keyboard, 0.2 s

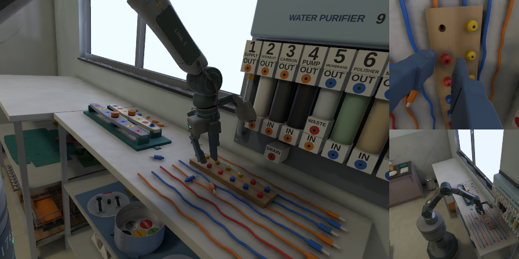R 101 303 638, 26 96 13, 86 -29 41, 26. Base. Camera 1197, 5 33 94, 99 -15 0

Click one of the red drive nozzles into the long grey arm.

> d2 f9 w1 x4
